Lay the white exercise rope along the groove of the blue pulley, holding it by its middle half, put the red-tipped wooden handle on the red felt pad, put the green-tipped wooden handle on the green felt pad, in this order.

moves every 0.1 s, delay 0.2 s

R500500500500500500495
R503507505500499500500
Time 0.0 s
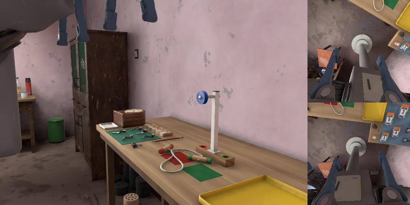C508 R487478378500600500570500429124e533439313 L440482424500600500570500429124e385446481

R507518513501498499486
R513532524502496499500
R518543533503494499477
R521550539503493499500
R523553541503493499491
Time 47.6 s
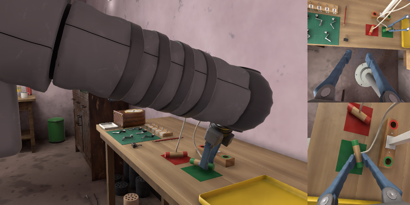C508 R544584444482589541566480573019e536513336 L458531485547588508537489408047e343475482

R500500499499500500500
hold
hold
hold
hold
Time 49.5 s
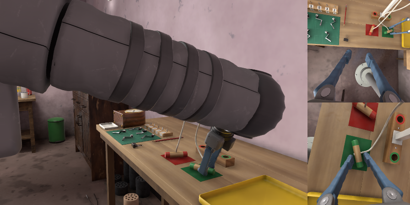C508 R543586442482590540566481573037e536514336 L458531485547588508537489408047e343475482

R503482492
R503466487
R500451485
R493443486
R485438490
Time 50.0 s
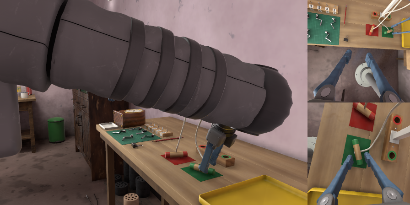C508 R544581440482590540566481573038e538511333 L458531485547588508537489408047e343475482

R479437494
R475437497
R473438498
R472438498
R472438499
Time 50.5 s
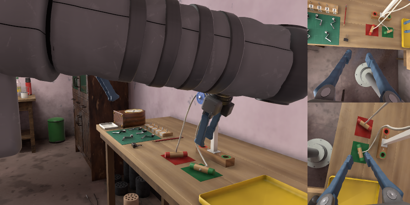C508 R537553435482590540566480573038e543496326 L457531485547588508537489408047e343475482

R473438499
R476445499
R480455499
R486470499
R493484499
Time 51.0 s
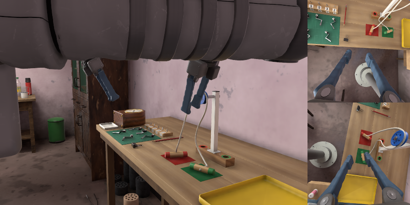C508 R526528435482590540566481573038e543483326 L457531485547588508537489408047e343475482

hold
R500498500
hold
hold
hold
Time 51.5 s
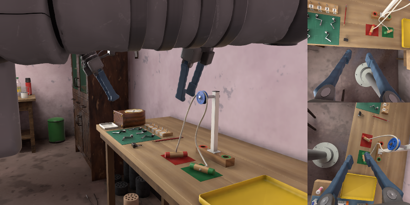C508 R524522434482590540566481573038e543481327 L458531485547588508537489408047e343475482

hold
hold
hold
hold
hold
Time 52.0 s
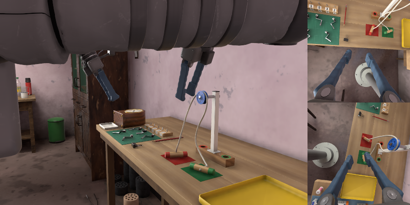C508 R524522434481590540566481573038e543481327 L458531485547588508537489408047e343475482

hold
hold
hold
hold
hold
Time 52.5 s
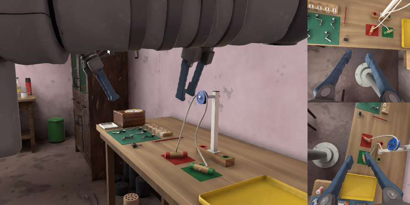C508 R524522434481590540566481573038e543481327 L458531485547588508537489408047e343475482

done
